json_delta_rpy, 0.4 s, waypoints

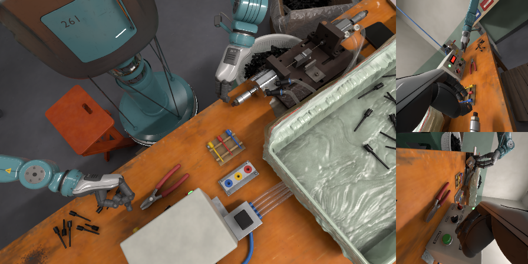R 593 -181 825, 78 0 -62, 6 99 8, 0, tips 21 44 80, 18 48 125, 6 44 74. L 464 215 833, 16 -16 -97, -54 81 -22, 18, tips 15 -30 125, 21 -63 126, 4 -63 125. Camera 770 47 1448, -38 5 -93, 51 84 -16

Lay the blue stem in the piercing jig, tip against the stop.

{"right": {"position": {"x": 32.2, "y": -5.6, "z": -37.4}, "rotation": {"roll": -2.3, "pitch": -2.2, "yaw": 5.3}, "thumb": {"thumb_x": 0.1, "thumb_y": 0.0, "thumb_z": 0.0}, "index": {"index_x": 0.0, "index_y": -0.2, "index_z": 0.1}, "middle": {"middle_x": 0.0, "middle_y": 0.0, "middle_z": -0.1}}, "left": {"position": {"x": 16.3, "y": -22.6, "z": -10.5}, "rotation": {"roll": 3.1, "pitch": -15.2, "yaw": -12.2}, "grip": 0.16, "thumb": {"thumb_x": 0.0, "thumb_y": -1.5, "thumb_z": 0.0}, "index": {"index_x": 0.0, "index_y": 0.9, "index_z": 0.1}, "middle": {"middle_x": 0.0, "middle_y": 0.4, "middle_z": 0.0}}}
